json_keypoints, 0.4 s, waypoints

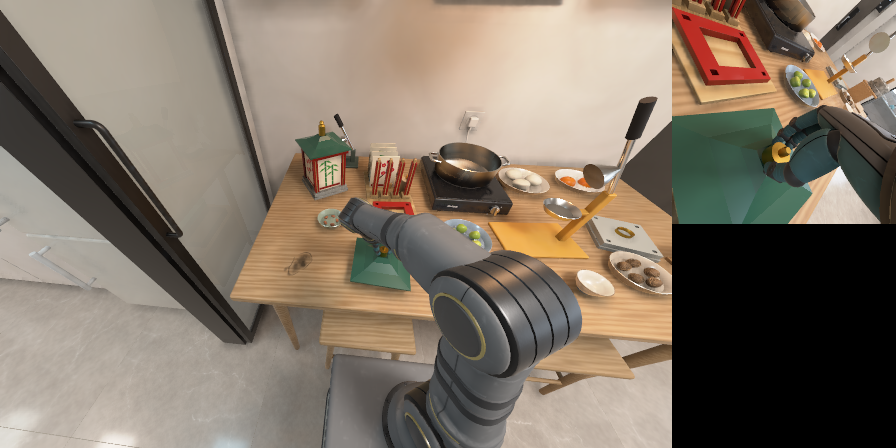R 431 68 90, 0 0 -100, 44 -90 0, 19, tips 13 23 104, 20 54 105, 5 54 105. Base. Head 6 46. Camera 20 167 613, 69 7 -72, 10 -100 0
{"arm": {"points": [431.2, 67.6, 210.2, 422.5, 84.9, 90.2, 439.5, 50.2, 90.2], "thumb": [12.9, 22.7, 104.2], "index": [20.5, 53.9, 105.3], "middle": [4.8, 53.9, 105.2]}, "base": [0.0, 0.0, 0.000], "head": [0.099, 0.800]}

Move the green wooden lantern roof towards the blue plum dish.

{"arm": {"points": [430.5, 53.1, 223.0, 425.0, 63.9, 103.0, 435.7, 42.1, 103.0], "thumb": [14.0, 40.2, 98.4], "index": [19.0, 45.2, 102.6], "middle": [4.7, 45.8, 101.6]}, "base": [0.0, 0.1, 0.000]}
